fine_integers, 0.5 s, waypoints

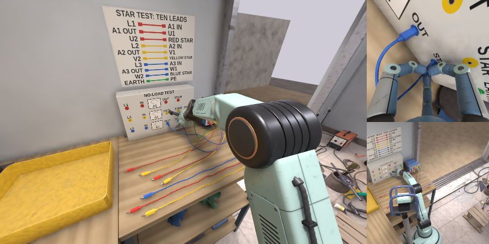R 710 -78 915, 74 1 -67, 34 -86 37, 6, tips 0 -12 133, 8 4 131, -11 4 134. Base. Head -24 30. Camera 98 173 1307, 79 -35 -51, -41 -91 0
71040,-7847,91522,26015,7103,11638,597,0,-1225,13328,775,448,13068,-1089,441,13351,0,0,0,-4203,5321

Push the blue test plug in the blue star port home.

70463,-7848,91388,25981,7077,11670,2078,0,-1791,13196,1553,893,13245,-1544,926,13216,20,0,1,-4187,5325
